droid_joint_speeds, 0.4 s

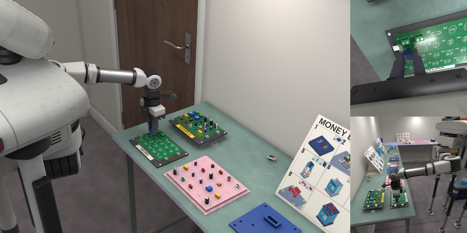R joints -68 102 103 95 79 77 -16, 738 199 45, 0 0 -100, -16 -99 0, 18. Torso joints 600. Base. Camera -142 -839 953, 59 61 -53, 72 -69 1

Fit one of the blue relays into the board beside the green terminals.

[0.01, -0.02, 0.02, -0.01, 0.02, -0.01, -0.01, 1.00, 0.000, 0.000, 0.000, 0.000]
